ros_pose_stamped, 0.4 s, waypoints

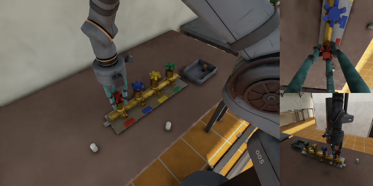R 512 -272 94, 0 -1 -100, -100 -10 0, 39. Base. Camera 364 92 552, 10 -67 -74, -99 -9 -6
pose: {position: {x: 0.5116, y: -0.2722, z: 0.0944}, orientation: {x: 0.741, y: -0.671, z: 0.003, w: 0.001}}
gripper: {position: 0.0390}
base: {forward: 0.0000, left: 0.0000, turn_left: 0.000}

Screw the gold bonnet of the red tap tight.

pose: {position: {x: 0.5114, y: -0.2722, z: 0.0943}, orientation: {x: 0.494, y: -0.869, z: 0.002, w: 0.002}}
gripper: {position: 0.0299}
base: {forward: -0.0003, left: -0.0003, turn_left: 0.000}
